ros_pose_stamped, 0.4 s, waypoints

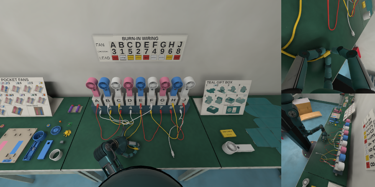R 360 30 20, 8 -74 -67, -83 -43 36, 21, tips 0 -17 152, 17 10 153, -16 9 152. Base. Head 0 46. Camera 110 0 757, 70 0 -72, 0 -100 0
pose: {position: {x: 0.3602, y: 0.0299, z: 0.0197}, orientation: {x: 0.815, y: -0.415, z: 0.224, w: 0.337}}
gripper: {position: 0.0205}
thumb: {thumb_x: 0.0000, thumb_y: -0.0172, thumb_z: 0.1518}
index: {index_x: 0.0170, index_y: 0.0098, index_z: 0.1526}
middle: {middle_x: -0.0163, middle_y: 0.0094, middle_z: 0.1521}
base: {forward: 0.0000, left: 0.0000, turn_left: 0.000}
head: {pan: 0.001, tilt: 0.798}

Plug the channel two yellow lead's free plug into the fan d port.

pose: {position: {x: 0.3594, y: 0.0295, z: 0.0178}, orientation: {x: 0.815, y: -0.414, z: 0.221, w: 0.339}}
gripper: {position: 0.0000}
thumb: {thumb_x: 0.0000, thumb_y: 0.0029, thumb_z: 0.1414}
index: {index_x: -0.0087, index_y: -0.0053, index_z: 0.1357}
middle: {middle_x: 0.0085, middle_y: -0.0052, middle_z: 0.1363}
base: {forward: 0.0002, left: 0.0000, turn_left: 0.001}
head: {pan: 0.005, tilt: 0.800}
